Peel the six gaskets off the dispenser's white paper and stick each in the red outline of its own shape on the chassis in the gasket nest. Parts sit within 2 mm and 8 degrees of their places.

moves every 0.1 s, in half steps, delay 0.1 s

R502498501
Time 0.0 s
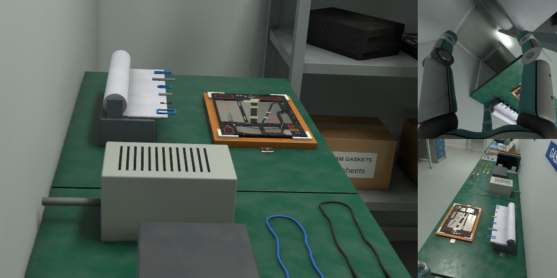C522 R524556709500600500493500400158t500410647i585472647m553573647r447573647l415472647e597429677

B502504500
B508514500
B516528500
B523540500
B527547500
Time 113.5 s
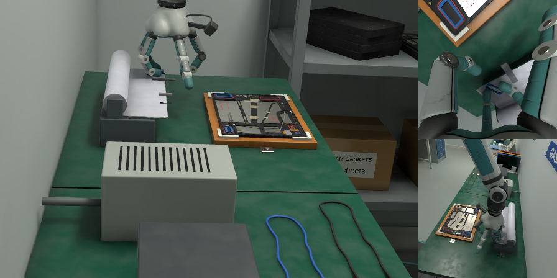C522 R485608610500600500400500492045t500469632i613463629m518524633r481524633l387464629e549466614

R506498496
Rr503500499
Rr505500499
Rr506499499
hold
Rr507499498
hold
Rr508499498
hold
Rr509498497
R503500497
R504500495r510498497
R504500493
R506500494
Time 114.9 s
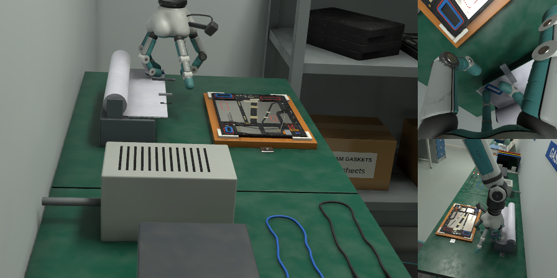C522 R485608610500600500400500493047t500469632i613463629m518524633r479525633l387464629e549465613

R506500494r511498496
Rr512498496
Rr513497495
hold
Rr514497494
hold
Rr515496494
Rr516496494
Rr516496493
R505500491
Rr517495493
R508500490r517495492
R508500488r518495492
hold
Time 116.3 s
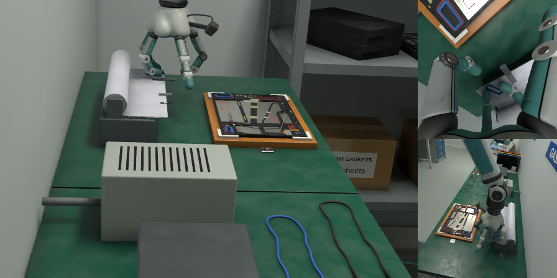C522 R485608610500600500400500494047t500469632i613463629m518524633r479526634l387464629e549465613

Rr519494491
Rr520494490
Rr520493490
Rr521493489
hold
Rr522493489
Rr522492488
R506500489
R504500493r523492487
R503500499r523492487
R500500500r523492487
R499496502r521492487
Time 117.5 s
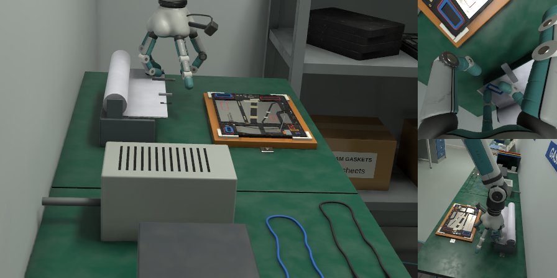C522 R485608611500600500400500494045t500469632i613463629m518524633r483526633l387464629e549465614

R501488498
R502482494
R504484493r515493489
R502488501r491504506
Rr484507510
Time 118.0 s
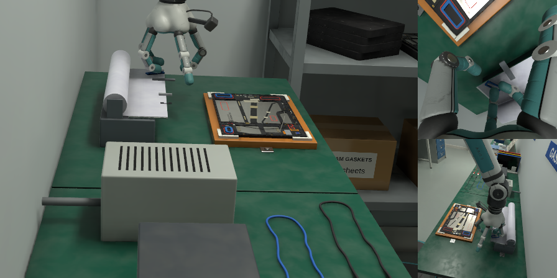C522 R485605610500600500400500492037t500469632i613463629m518524632r502519621l387464629e549464614

Rr484507510
Rr489503505
hold
Rm499499500r498498501
R497498501498496506500t500504500m497496500r501496500
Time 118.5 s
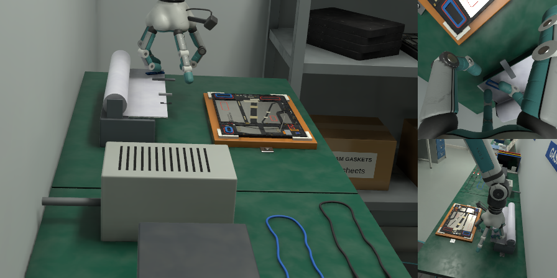C522 R484605611500600500400500492044t500469632i613463629m518524632r483525632l387464629e549463614

R492498499499492510500t500507500r502496500
R487498500500492513500t500509500m497496500r503496500
R485498499499492515500t500505500m497496500r503496500
R490502499498494512500t500503500r503496500
R494504500499494510500t500503498i499501501m497496498r502497498l502500501
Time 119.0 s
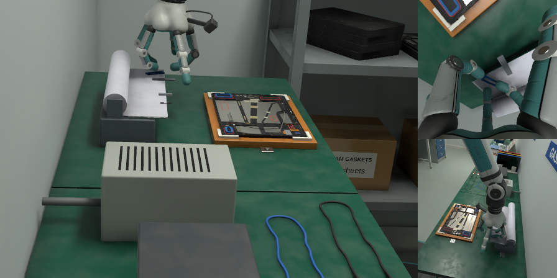C522 R481605610490600499401490486031t500478632i613463629m514519633r486519632l387464629e550462614

R496506501497496509500t500501500i501500500m499499500r500499500l500499500
R497508501497498508500t500503498i499500501m498497498r502498498l501500500
R501508503498500506500t500507496i495502505m496494496r505494496l504502504
R501506503t500500501i499500500m500499500r500500501l499500500
R501502503499500502500t500497502i502499497m501502502
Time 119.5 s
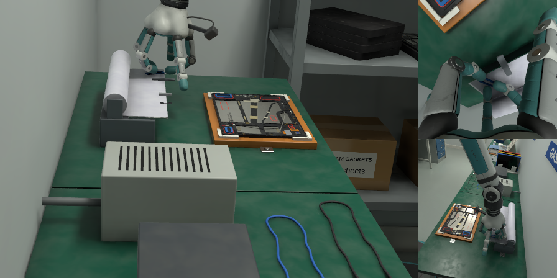C522 R480607610484599497403484484019t500483629i610465632m510514630r490515630l390464631e550463615

Ri504499496
Rt500495503
Rt500497503
Rt500499501
R502496501t500501500
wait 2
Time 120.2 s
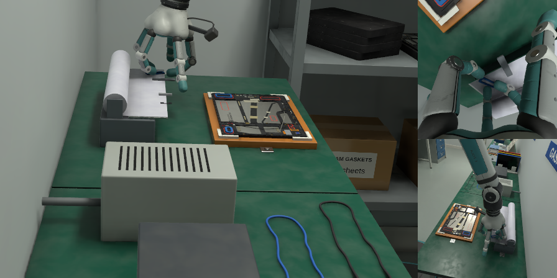C522 R479608610483599497403483484026t500478633i610465632m512517633r488517632l388464630e550463615

R497498501
R493498502
R493498502
R493498502
R495498503
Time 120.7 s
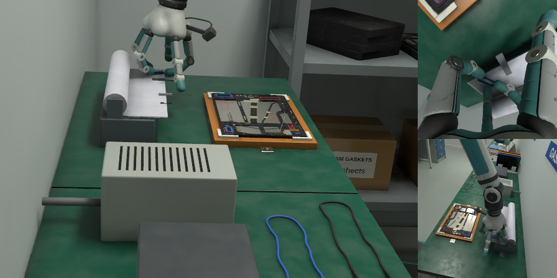C522 R478608610484599497403483484027t500478633i610465632m512517633r488517632l388464630e549464615

hold
hold
Rt500503499
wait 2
R497496501t500504498
R497494501
R497492501
Rt500504498
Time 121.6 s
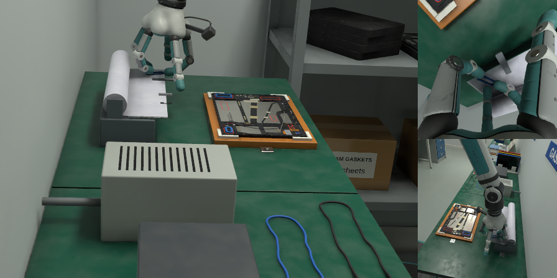C522 R478607610484599497403484484027t500478633i610465632m512517633r488517632l388464630e549464615

R497494503
Rt500505498
hold
Rt500505497
hold
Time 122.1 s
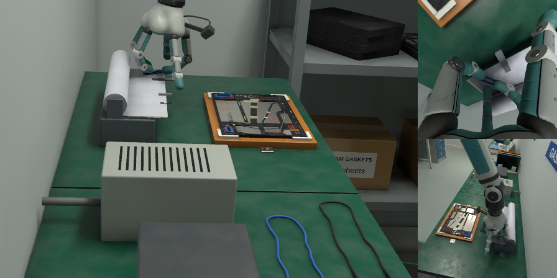C522 R477607610483599497403483484024t500481632i610465632m512517633r488517632l388464630e549463615

hold
Rt500499500
Rt500498501
Rt500498502
Rt500498502
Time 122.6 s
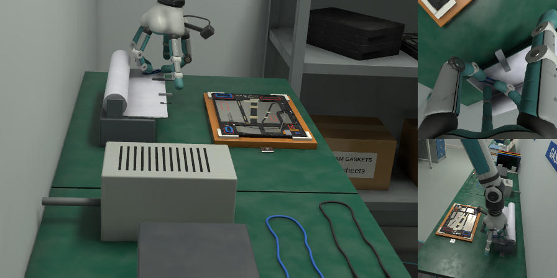C522 R477607610483599497403483484024t500481631i610465632m512517633r488517632l388464630e549463615

Rt500498501
Rt500498501
R502498501
hold
R504494501500498500500t500497500m502503500r498502500
R507488504501494498500t500495500m504505500r497504500
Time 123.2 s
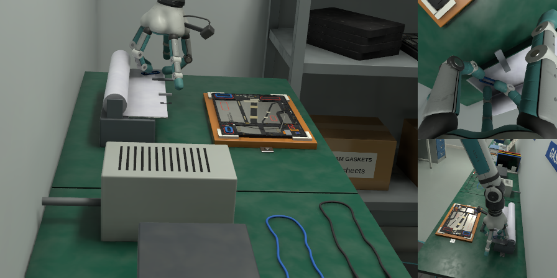C522 R477607610483599497403483484026t500479633i610465632m512517633r488517632l388464630e549463615

R508486509502486494500r497504500
R507490511503478492500t500497500
R506494513503474491500m501501500
R506496513503472491500i504498496
R506496513503470491500
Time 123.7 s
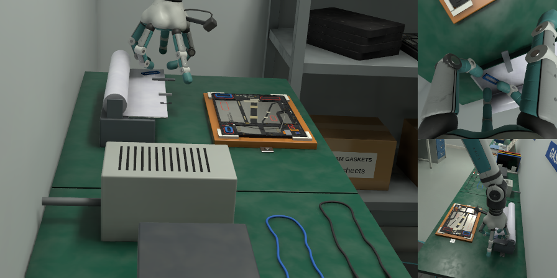C522 R479605612489599497406489469037t500474633i610465632m516522633r484521632l388464630e550462616

R505494510504470489500
R505494510505474491500
R506496508504478493500
R506498506504484495500
R503498505501490496500
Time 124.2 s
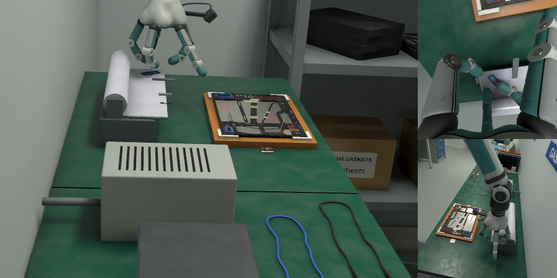C522 R480604614498600499416498446037t500473633i612463630m516522633r484521632l388464630e549465617

R503496503501494498500
R503498503
hold
Ri501500499
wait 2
R503504497500506500500
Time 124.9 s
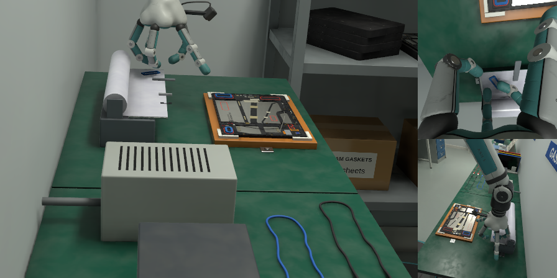C522 R480604615500600500419500442037t500473633i612464630m516522633r484521632l388464630e549465617

R504512495500510500500
R504516495500508500500
R503512499
R502508501
R502504501
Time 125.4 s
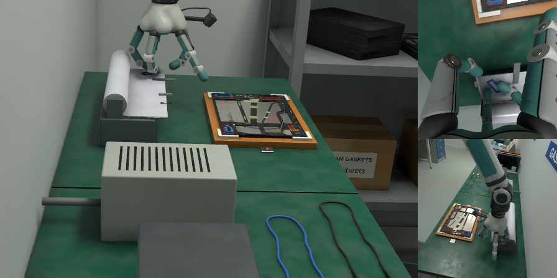C522 R481607614500600500416500446037t500473633i611464631m516522633r484521632l388464630e548468616

hold
hold
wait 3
R501500503
hold
hold
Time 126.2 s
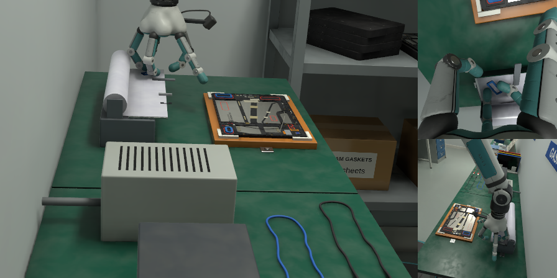C522 R480608614500600500416500446037t500473633i611464631m516522632r484521632l388464630e548468616

hold
Rt500504500m498498500r502498500
Rt500505500m497496500r503496500
Rt500505500
Rt500500499m500500501r500501500
Rt500502498i500500499m499498499r501499499l501500500
Rt500503498i497501502m498498498r502498498l503501503
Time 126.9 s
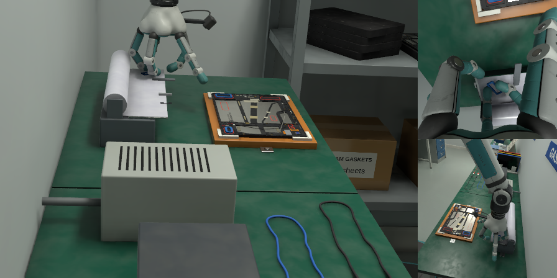C522 R480608614500600500416500446029t500478633i611464631m514519633r487518632l388464630e548468616

Ri495502504l505502505
Ri496501503l505502504
Ri498501502m498498499l505501504
Rl504501503
Ri501500499l504501503
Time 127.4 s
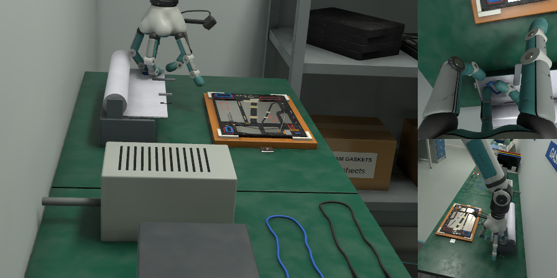C522 R480608614500600500416500446026t500481631i601467639m514517632r487517631l395466636e548469616

Rt500501500r502499500l502501501
Rl502501501
Rm498499499l502501501
Ri503499498m497499499r502498499l504501503
Ri502499499m498499499l499500499
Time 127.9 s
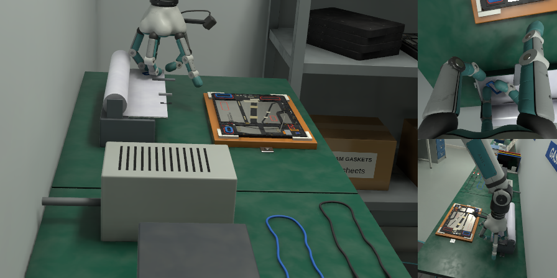C522 R480608614500600500416500446024t500482631i599468641m514516632r487516632l400467639e548469616

hold
Ri501499499l499500499
Rr502499499l499499499
Ri501500499l499499499
Ri501500499
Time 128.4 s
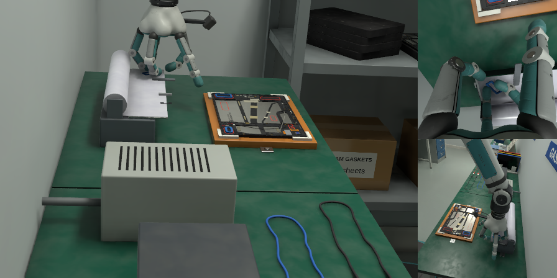C522 R480608614500600500416500446024t500482631i600467640m514516632r487516631l400468639e548469616

Rr502500500
hold
hold
hold
R503490503i507498494l490497492
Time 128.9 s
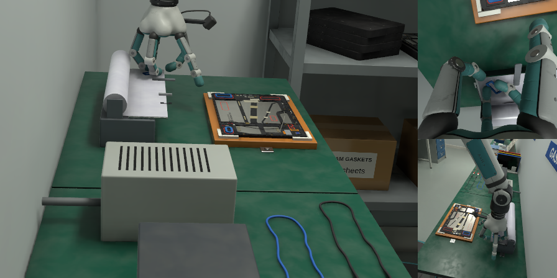C522 R480608614500600500416500446024t500482631i601467639m514516632r487516632l399467638e548469616

R504482501
R504482501i507498493l491497492
R504488501i506498494l496499496
hold
R501496503
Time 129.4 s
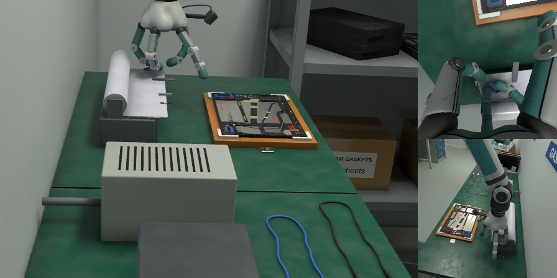C522 R481605614500600500416500446024t500482631i609465631m514516632r487516632l389464630e549466616

hold
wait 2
R518496502500502500500
R537494502500506500500
R565490501499508502500
R590490501500512500500
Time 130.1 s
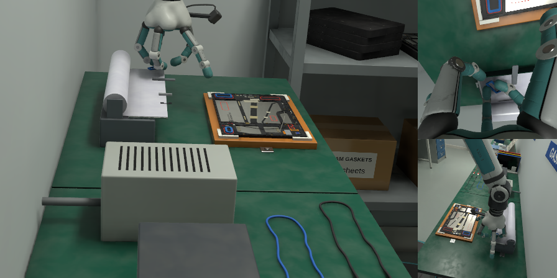C522 R484605614500600500415500448024t500482631i610464630m514516632r487516632l388464629e549463616

R614494500500520500500
R628498497500528500500
R635502493498534499500
R638506492498536499500
R637510493501534498500
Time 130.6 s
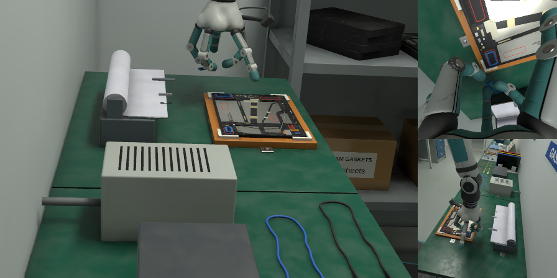C522 R514604613499600500406499467024t500482631i610464630m514516632r487516632l388464629e556448615

R629512493501532498500
R601524494500524500500
R572538499500514500500
R542538499
R521526501
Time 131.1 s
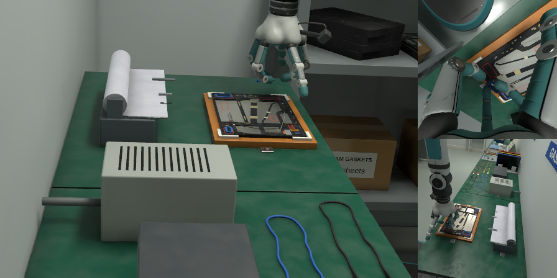C522 R544610611499600500400499491024t500482631i610464630m514516632r487516632l388464629e557446612

R510516501
R506508502
R504504501500500500500
R502500501
hold
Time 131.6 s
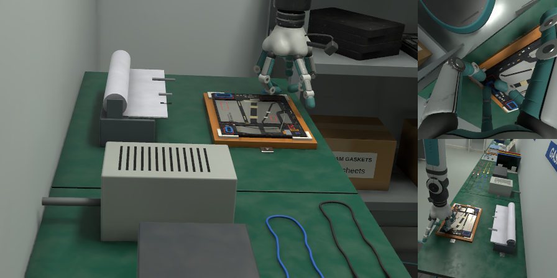C522 R547615611500600500400500492024t500482631i610464630m514516632r487516632l388464629e555450612

hold
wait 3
R499508502
R497516501
R499516502
R502510501
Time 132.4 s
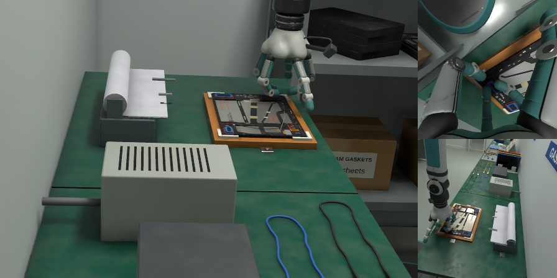C522 R546616611500600500400500492024t500482631i610464630m514516632r487516632l388464629e554452612

R502504501
hold
hold
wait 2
Rm499500500r501500500
Ri500499500m500499500r500499500
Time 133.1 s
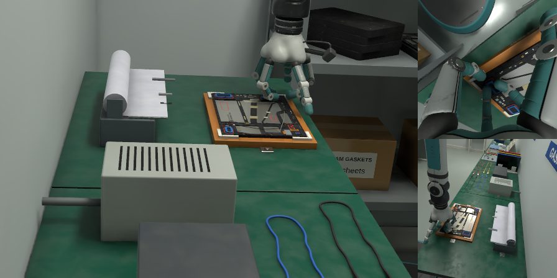C522 R546618611500600500400500492024t500482631i610464630m514516632r487516632l388464629e553454611

Rt500499500i500499500m500501500r500501500
Ri500501500m501501500r499501500
Rt500498500i500501500m501502500r499502500
Rt500498500m502502500r499502500
Rt500496500m504505500r498504500
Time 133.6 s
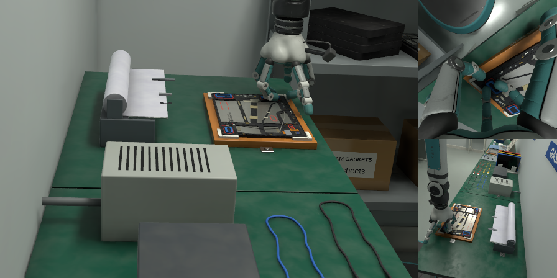C522 R546618611500600500400500492025t500481631i610465630m514516632r486516632l388464629e553454611

Rr498503500
Rm504505501
Rt500497501i501499500m501502501
Rm499500501r500501500l499500500
Rt500497501
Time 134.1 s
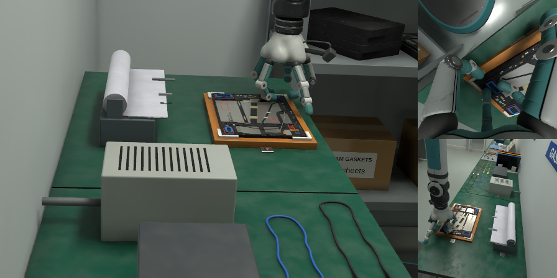C522 R546618611500600500400500492035t500477631i611464630m518521632r484520632l388464629e553454611

Rt500498501i501500499m498500500
hold
Rm499500500r500501500
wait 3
R501490503
R501480503
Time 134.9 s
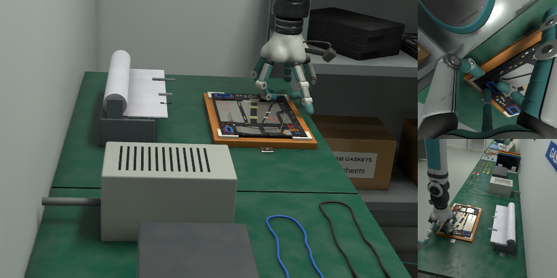C522 R546618611500600500400500492037t500474632i612464629m515521632r484521632l387464629e553454611

R496466501
R486454497
R458444492
R430442489
R402456484i500500501
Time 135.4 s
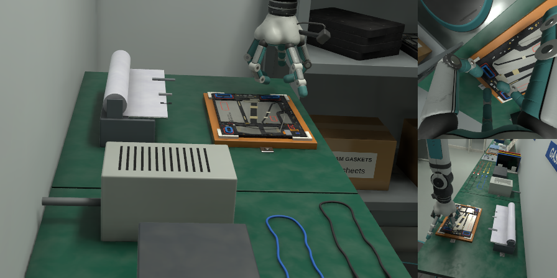C522 R539607609500600500400500492037t500474632i612464629m515521632r484521632l387464629e558445611

R384478482
R376490479
R376492479500502500500i499500500
R386494483
R399498487
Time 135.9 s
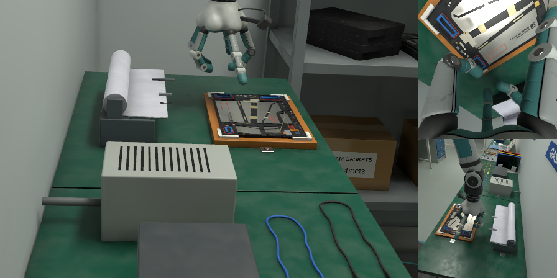C522 R508602604501600500400501493037t500474632i612464630m515521632r484521632l387464629e556448610

R417500491i504499496
R434500495i504499496
R454500497
R473500499i504499496
R485500499
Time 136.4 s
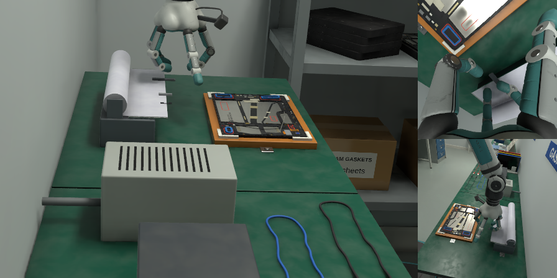C522 R489602602500600500400501493037t500474632i610465632m515521632r484521632l387464629e551459609

R494500500
R497498501
hold
hold
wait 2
R501508498t500503500i502499498m498498500r502498500
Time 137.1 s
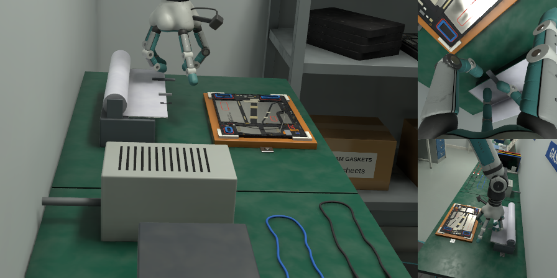C522 R487603602500600500400500493037t500474632i611464631m515521632r484521632l387464629e551460609

R500518494t500505498i501499499m497497498r502497498l501500501
R499520496t500501500i502499498m499499500r501500500l500499500
R501516498t500501499m499499499r501499499l500499500
R502510501t500507496i499500501m496494497r504494497l503501503
R504506501t500500501i501500499m500500501r500500501l500501500
